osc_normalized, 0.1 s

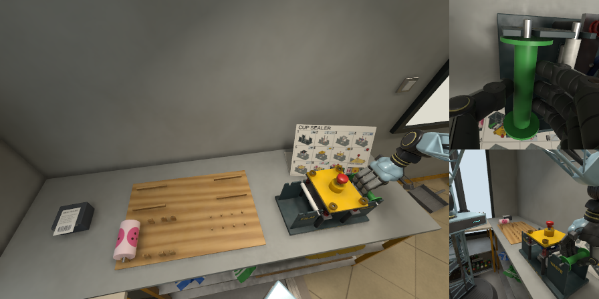R 788 155 162, -16 12 -98, -81 56 20, 23, tips 0 -25 175, 30 22 178, 0 22 178, -30 22 179. Base. Head 46 46. Camera -3 261 897, 48 50 -72, 72 -70 0

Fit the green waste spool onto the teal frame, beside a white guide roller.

[0.000, 0.000, -0.003, 0.000, 0.000, 0.000, 0.89, 0.000, -0.019, 0.005, 0.000, 0.007, 0.001, 0.000, 0.000, 0.000, 0.000, 0.012, 0.005, 0.000, 0.000, 0.000, 0.000, 0.000]
